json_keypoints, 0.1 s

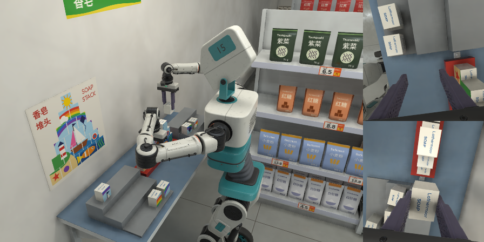R 504 -220 259, 0 -1 -100, 100 -2 0, 46. L 382 198 176, 1 0 -100, 100 -2 1, 66. Base. Camera -263 1269 1059, 37 -80 -48, -91 -41 -2
{"right": {"points": [504.6, -219.4, 379.1, 471.6, -219.6, 259.1, 537.2, -220.9, 259.0]}, "left": {"points": [381.5, 198.3, 295.6, 425.1, 197.1, 175.8, 339.5, 198.9, 175.3]}, "base": [0.0, 0.0, 0.000]}

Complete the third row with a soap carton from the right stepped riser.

{"right": {"points": [504.3, -169.4, 392.1, 474.5, -169.1, 272.1, 534.0, -170.3, 272.1]}, "left": {"points": [358.3, 221.1, 274.5, 401.3, 220.1, 154.6, 315.7, 221.8, 154.5]}}
